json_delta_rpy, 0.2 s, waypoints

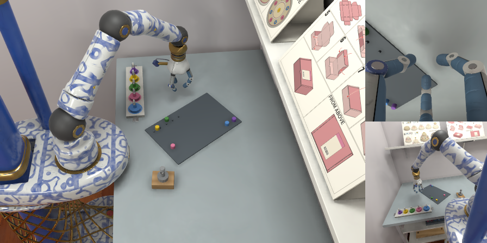R 443 355 86, -1 0 -100, 61 79 0, 38, tips 0 -27 146, 23 14 146, -23 14 146. Base. Camera 337 -819 1220, 7 65 -76, 99 -10 0

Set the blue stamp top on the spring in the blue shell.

{"arm": {"position": {"x": 45.7, "y": -44.8, "z": -9.3}, "rotation": {"roll": -0.1, "pitch": -0.5, "yaw": -2.0}, "grip": 0.26, "thumb": {"thumb_x": 0.0, "thumb_y": 0.3, "thumb_z": 0.0}, "index": {"index_x": 0.0, "index_y": 0.1, "index_z": -0.1}, "middle": {"middle_x": -0.1, "middle_y": 0.1, "middle_z": -0.1}}}
